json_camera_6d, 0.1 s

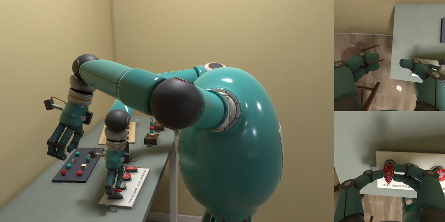R -174 256 995, -10 96 25, 9 -24 97, 16, tips 0 -19 129, 12 15 131, -12 14 131. L -266 114 801, -32 93 20, 16 -15 98, 40, tips 0 29 129, 12 -28 131, -12 -28 131. Base. Camera 577, -1 -95 -30
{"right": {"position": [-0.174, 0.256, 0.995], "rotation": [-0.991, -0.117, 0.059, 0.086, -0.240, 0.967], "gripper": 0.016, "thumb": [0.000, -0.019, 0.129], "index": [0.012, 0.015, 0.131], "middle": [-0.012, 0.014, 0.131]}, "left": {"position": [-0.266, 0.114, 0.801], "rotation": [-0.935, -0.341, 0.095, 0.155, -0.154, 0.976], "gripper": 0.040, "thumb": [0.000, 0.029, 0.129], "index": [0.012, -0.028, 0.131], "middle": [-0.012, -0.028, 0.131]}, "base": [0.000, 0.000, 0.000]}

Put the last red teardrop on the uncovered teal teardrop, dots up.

{"right": {"position": [-0.174, 0.255, 0.995], "rotation": [-0.991, -0.117, 0.059, 0.086, -0.238, 0.967], "gripper": 0.001, "thumb": [0.000, -0.015, 0.128], "index": [0.012, 0.011, 0.129], "middle": [-0.012, 0.013, 0.130]}, "left": {"position": [-0.266, 0.114, 0.801], "rotation": [-0.935, -0.341, 0.095, 0.155, -0.154, 0.976], "gripper": 0.040, "thumb": [0.000, 0.029, 0.129], "index": [0.012, -0.028, 0.131], "middle": [-0.012, -0.028, 0.131]}, "base": [0.000, 0.000, 0.000]}
